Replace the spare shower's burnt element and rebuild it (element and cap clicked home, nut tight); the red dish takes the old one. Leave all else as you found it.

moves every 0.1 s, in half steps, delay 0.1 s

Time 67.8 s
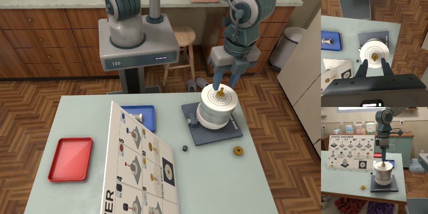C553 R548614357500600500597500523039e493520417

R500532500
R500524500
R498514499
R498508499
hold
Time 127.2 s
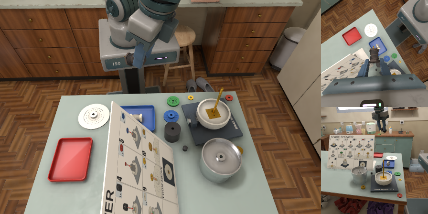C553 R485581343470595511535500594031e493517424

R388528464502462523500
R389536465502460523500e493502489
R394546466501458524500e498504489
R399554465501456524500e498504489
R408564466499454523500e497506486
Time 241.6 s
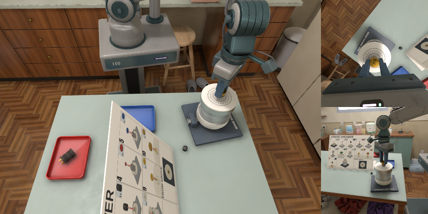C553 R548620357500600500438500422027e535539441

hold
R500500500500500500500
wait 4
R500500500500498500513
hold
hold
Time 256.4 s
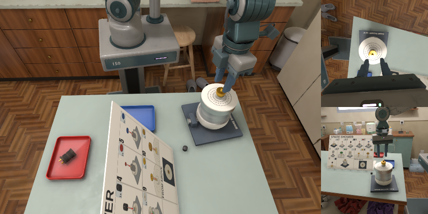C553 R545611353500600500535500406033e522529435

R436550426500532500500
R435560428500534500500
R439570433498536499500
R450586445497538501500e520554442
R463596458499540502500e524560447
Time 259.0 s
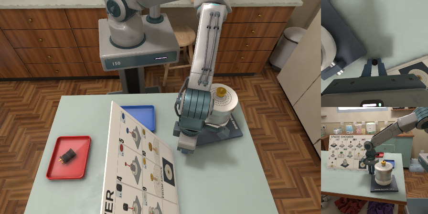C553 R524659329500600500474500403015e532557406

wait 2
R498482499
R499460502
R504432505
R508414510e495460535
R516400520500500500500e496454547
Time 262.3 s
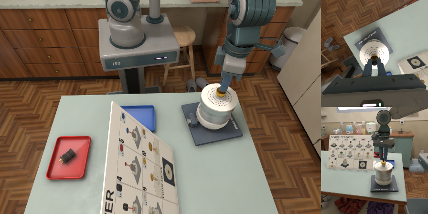C553 R549615357500600500474500403014e530534440

hold
hold
hold
R500506500
R500512500
R500516500
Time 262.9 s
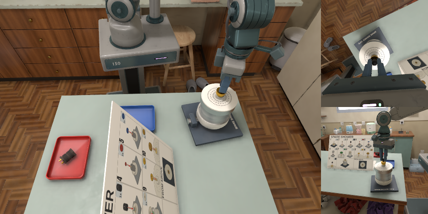C553 R549616357500600500474500403014e530534440

R500518500
R500518500
hold
hold
R502508501
R500500500
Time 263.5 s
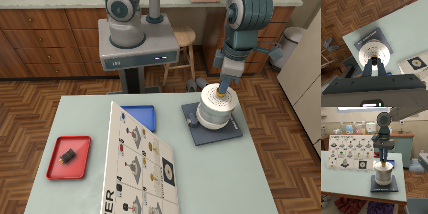C553 R549617357500600499474499403014e530535440

R500498500
hold
hold
R500496500501502498528
hold
R500498500
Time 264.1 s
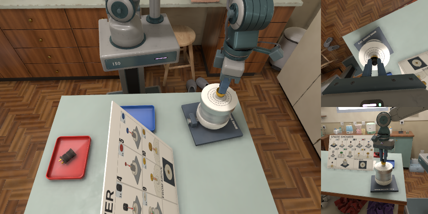C553 R549617357500600500474500404023e530534440

hold
hold
hold
R500486500
R499468502500500500540
R494446506500500500540e486484515
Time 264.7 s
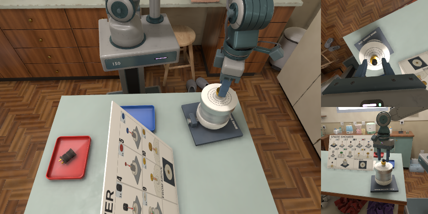C553 R549616357500600500473500404042e530534440

R489432514500500500533e479476522
R472432532e465464537
R459442550e452454550
R451454559e447452554
R456462555e447458549
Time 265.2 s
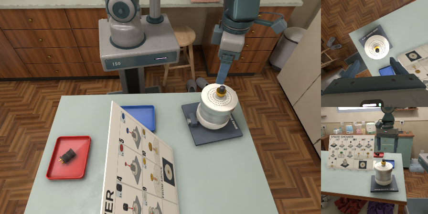C553 R544601363500600500473500404090e522527447

R464474541e458470537
R476484527
R489492514
hold
R500500500
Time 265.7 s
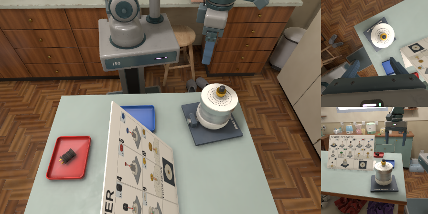C553 R536594372500600500473500404090e512519456

hold
hold
hold
hold
hold
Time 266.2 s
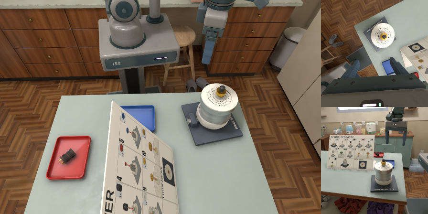C553 R536594372500600500473500404090e513519456

hold
hold
hold
hold
hold
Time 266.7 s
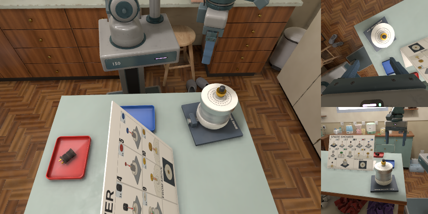C553 R536594372500600500473500404090e513519456

done
